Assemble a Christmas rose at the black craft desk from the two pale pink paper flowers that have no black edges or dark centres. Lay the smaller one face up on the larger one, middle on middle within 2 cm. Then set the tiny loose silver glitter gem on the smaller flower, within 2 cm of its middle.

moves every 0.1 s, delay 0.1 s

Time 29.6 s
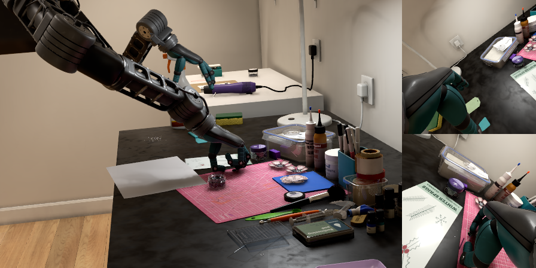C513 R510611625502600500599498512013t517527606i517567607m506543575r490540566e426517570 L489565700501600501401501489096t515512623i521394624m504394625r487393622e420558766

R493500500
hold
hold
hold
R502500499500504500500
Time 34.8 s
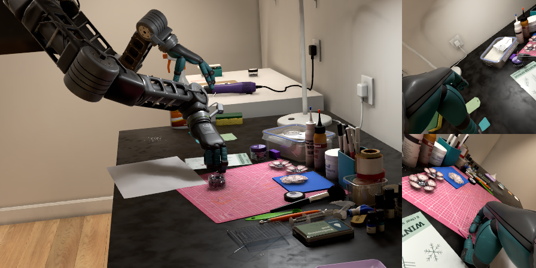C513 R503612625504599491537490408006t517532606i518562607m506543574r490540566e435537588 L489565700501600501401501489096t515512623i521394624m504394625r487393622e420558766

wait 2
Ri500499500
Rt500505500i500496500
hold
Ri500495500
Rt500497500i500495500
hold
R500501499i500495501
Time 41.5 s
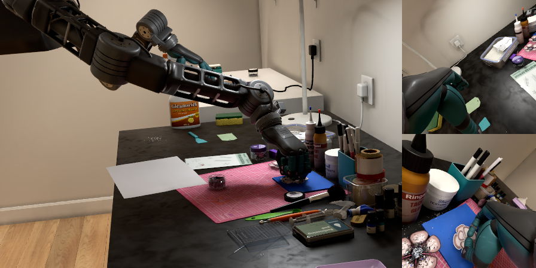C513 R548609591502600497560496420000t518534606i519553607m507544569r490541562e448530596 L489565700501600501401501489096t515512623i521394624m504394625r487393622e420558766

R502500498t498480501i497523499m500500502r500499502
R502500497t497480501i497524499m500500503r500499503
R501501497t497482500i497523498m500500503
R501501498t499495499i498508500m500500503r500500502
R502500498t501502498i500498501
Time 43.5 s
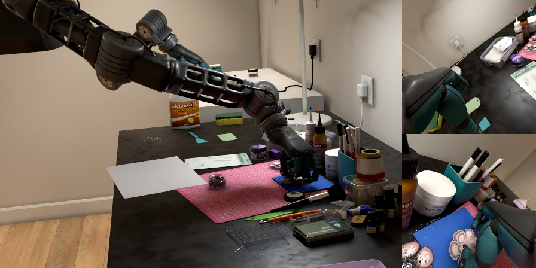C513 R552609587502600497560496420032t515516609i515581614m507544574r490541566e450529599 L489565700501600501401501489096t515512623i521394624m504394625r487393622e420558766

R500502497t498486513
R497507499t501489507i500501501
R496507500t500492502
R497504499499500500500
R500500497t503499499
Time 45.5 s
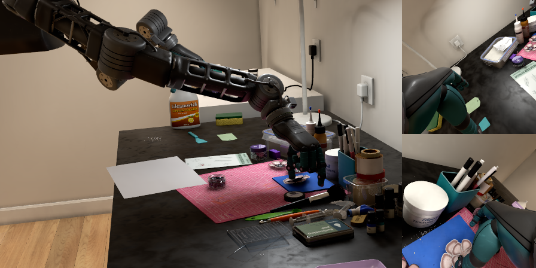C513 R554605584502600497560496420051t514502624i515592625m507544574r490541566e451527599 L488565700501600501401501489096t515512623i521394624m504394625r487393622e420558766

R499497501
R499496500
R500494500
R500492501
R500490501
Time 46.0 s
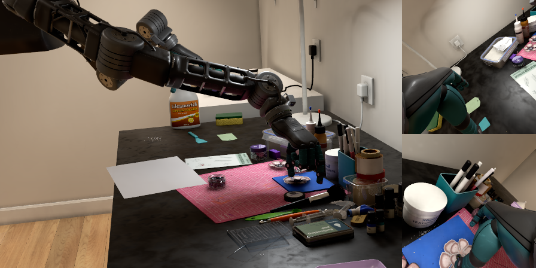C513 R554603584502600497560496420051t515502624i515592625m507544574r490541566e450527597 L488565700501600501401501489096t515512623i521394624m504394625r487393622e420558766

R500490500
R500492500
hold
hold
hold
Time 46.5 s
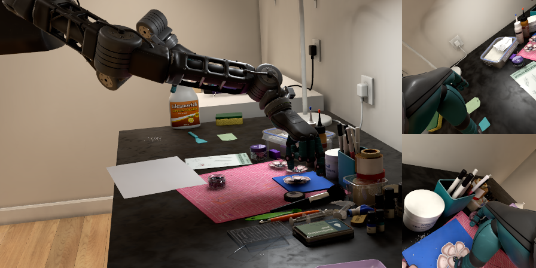C513 R554599585502600497560496420051t515502624i515592625m507544574r490541566e450526595 L489565700501600501401501489096t515512623i521394624m504394625r487393622e420558766

R496501502
R491503505
R487504507
R486504508
R486505508
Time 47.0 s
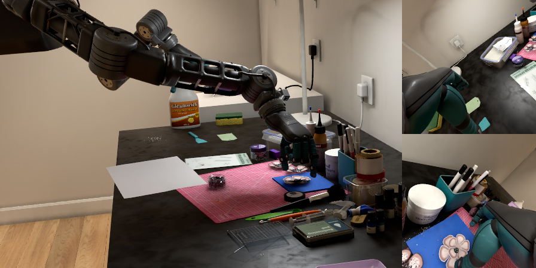C513 R549600587502600497560496420051t515502624i515592625m507544574r490541566e446527591 L488565700501600501401501489096t515512623i521394624m504394625r487393622e420558766

R487507507
R492509506
R496510503
R499508504
R499504504
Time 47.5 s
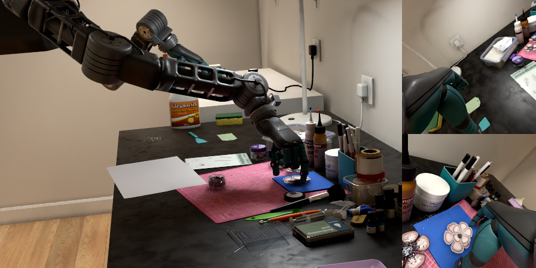C513 R545605590502600497560496420051t515502624i515592625m507544574r490541566e444529590 L489565700501600501401501489096t515512623i521394624m504394625r487393622e420558766

R499501505
R499500504
R499500505
R499501505
R499501505
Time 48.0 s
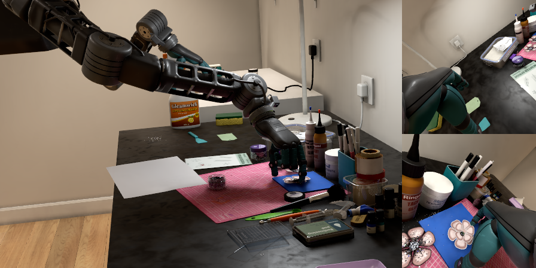C513 R544605592502600497560496420051t515502624i515592625m507544574r490541566e444529591 L489565700501600501401501489096t515512623i521394624m504394625r487393622e420558766

R499501505
hold
hold
R500499499
R500497498
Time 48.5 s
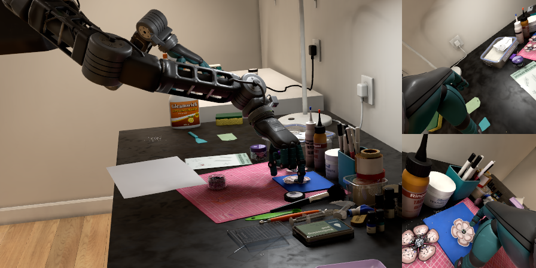C513 R544605593502600497560496420051t515502624i515592625m507544574r490541566e444529591 L489565700501600501401501489096t515512623i521394624m504394625r487393622e420558766

R501493498
R501490498
R500488500
R499487500
R500491501
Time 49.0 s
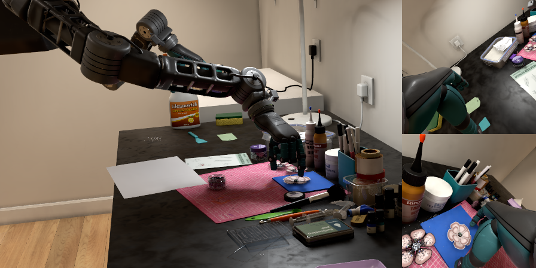C513 R544600593502600497560496420051t515502624i515592625m507544574r490541566e443528589 L488565700501600501401501489096t515512623i521394624m504394625r487393622e420558766

hold
hold
hold
R497489499e498492492
R492478499
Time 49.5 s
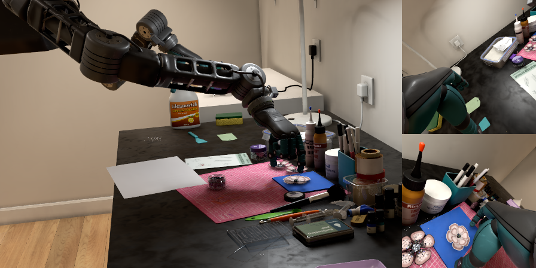C513 R544598593502600497560496420051t515502624i515592625m507544574r490541566e443526587 L488565700501600501401501489096t515512623i521394624m504394625r487393622e420558766

R484469497
R476467497
R468467497
R463470497
R462472497
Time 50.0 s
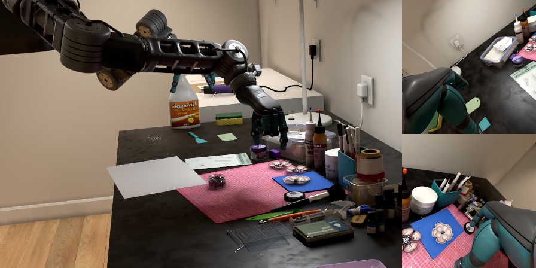C513 R530581591503600497560496420051t515502624i515592625m507544574r490541566e432518574 L489565700501600501401501489096t515512623i521394624m504394625r487393622e420558766

R465475497
R472480497
R479485498
R488492499
hold
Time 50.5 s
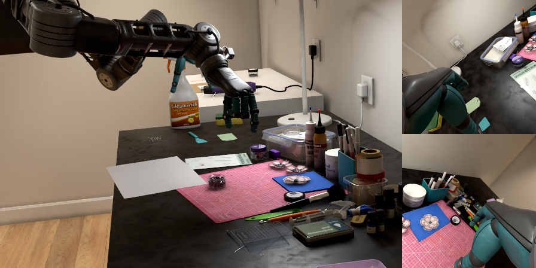C513 R517572590503600497560496420051t515502624i515592625m507544574r490541566e422509565 L488565700501600501401501489096t515512623i521394624m504394625r487393622e420558766

R500500500
hold
hold
hold
hold
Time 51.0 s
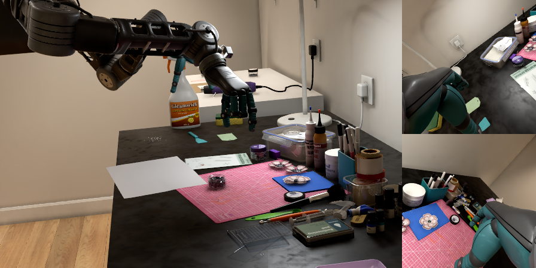C513 R517572590502600497560496420051t515502624i515592625m507544574r490541566e422509565 L489565700501600501401501489096t515512623i521394624m504394625r487393622e420558766

hold
hold
hold
hold
hold
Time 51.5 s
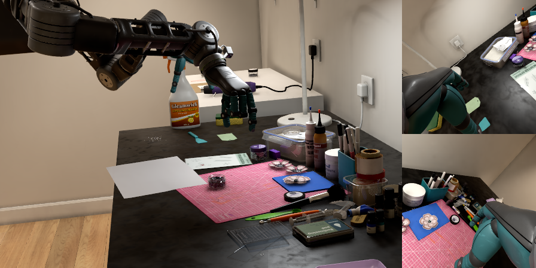C513 R517572590502600497560496420051t515502624i515592625m507544574r490541566e422509565 L489565700501600501401501489096t515512623i521394624m504394625r487393622e420558766

done
